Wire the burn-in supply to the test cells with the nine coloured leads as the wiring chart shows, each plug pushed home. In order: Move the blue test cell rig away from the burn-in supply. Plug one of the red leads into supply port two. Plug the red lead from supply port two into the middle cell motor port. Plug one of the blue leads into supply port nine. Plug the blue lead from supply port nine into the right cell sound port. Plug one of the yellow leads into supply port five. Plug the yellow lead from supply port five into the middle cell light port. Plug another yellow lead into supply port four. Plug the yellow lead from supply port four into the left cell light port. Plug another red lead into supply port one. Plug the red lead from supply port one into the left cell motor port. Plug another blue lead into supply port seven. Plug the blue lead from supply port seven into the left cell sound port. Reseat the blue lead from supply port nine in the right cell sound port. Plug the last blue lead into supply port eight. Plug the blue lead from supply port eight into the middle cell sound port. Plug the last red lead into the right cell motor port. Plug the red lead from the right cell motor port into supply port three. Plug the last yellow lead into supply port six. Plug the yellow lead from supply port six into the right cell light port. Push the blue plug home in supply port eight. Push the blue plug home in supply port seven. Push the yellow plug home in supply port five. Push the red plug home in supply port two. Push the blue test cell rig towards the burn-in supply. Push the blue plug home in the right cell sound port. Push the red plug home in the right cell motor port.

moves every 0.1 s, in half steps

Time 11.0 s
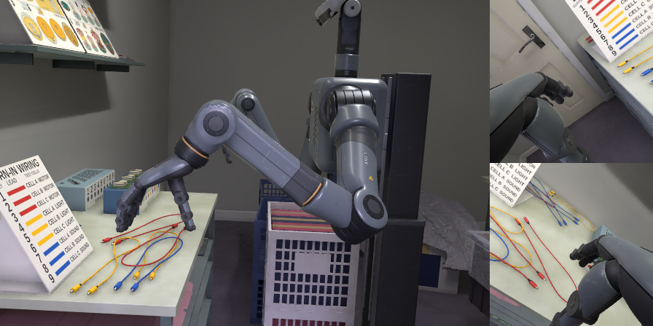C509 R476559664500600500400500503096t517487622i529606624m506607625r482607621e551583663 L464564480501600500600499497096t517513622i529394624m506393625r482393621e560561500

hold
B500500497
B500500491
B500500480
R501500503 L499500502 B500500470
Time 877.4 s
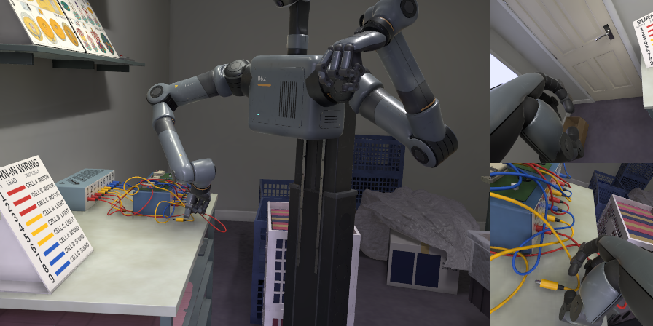C509 R458613680468595502526506596010t517528608i526565609m506544575r487540566e429515706 L549500516484598489580519557010t518472607i526435609m506456575r487460567e618530564

R471514504500496500500
R471518504
R479520503
R490518500
R497516501
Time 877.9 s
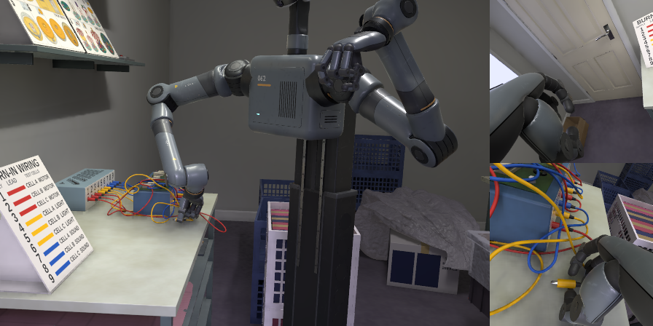C509 R452618681468595502525506597010t517528608i526565609m506544575r487540566e429515706 L549500516484598489580519557010t518472607i526435609m506456575r487460567e618530564

R500510500
Rt500498500
Rt500501500i500498500m500500499r500500499
Rt500502500i500497499m500500497r500500497
hold
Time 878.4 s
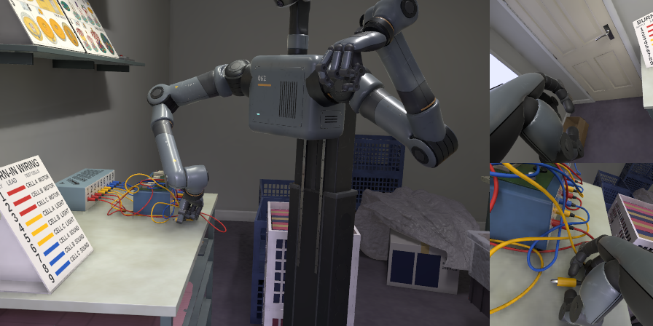C509 R452619681468595502525506597009t518528607i525564608m506544574r487540565e429516706 L549500516484598489580519557010t518472607i526435609m506456575r487460567e618530564

Rt500502500i500497500m500500497r500500497
Rt500502500m500500497r500500497
Ri500498500m500500497
Rt500502500i500498500m500500497r500500497
Ri500498500m500500497r500500497
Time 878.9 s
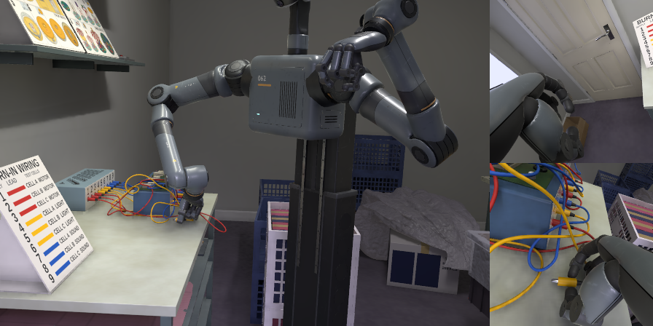C509 R452619681468595502525506597005t518531606i525560607m506544569r487540561e429516706 L549500516484598489580519557010t518472607i526435609m506456575r487460567e618530564

hold
Rt499500501i500500501m500500501r500500501
Rt499499501i500503501m500500506r500500505
R499498502t499498502i500504502m500500507r500499506
R499494502t499502502i500498502m500500506r500500506
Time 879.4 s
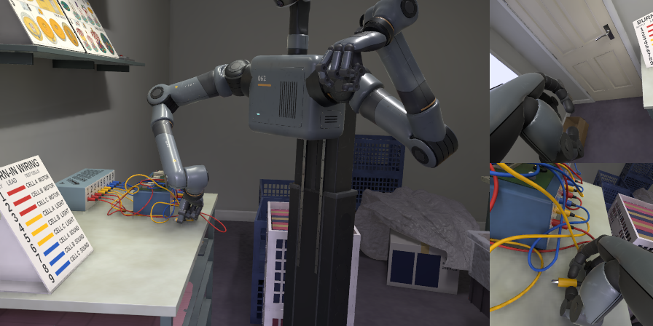C509 R452619681468595502525506597005t518531606i525561608m506544572r487540563e429516706 L549500516484598489580519557010t518472607i526435609m506456575r487460567e618530564

Rt499504501
Rt500506500
Rt500505500i500494500
Rt500500499i500498499
Rt501502498i500495497m500500498r500500498
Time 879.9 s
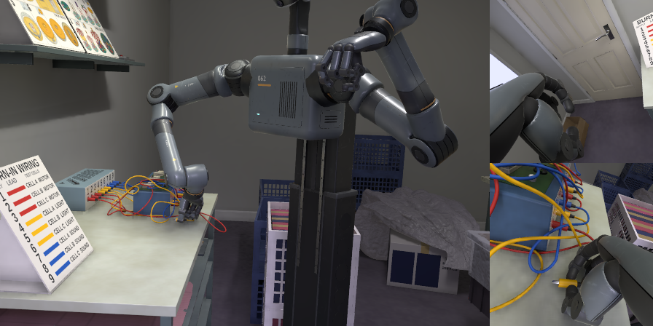C509 R452618681468595502525506597000t517535608i525557610m506544575r487540567e429515706 L549500516484598489580519557010t518472607i526435609m506456575r487460567e618530564

Rt501503498m500500497r500500497
Rt501505498
Ri500496498m500500497r500500497
Rm500500497r500500497
Rm500500497
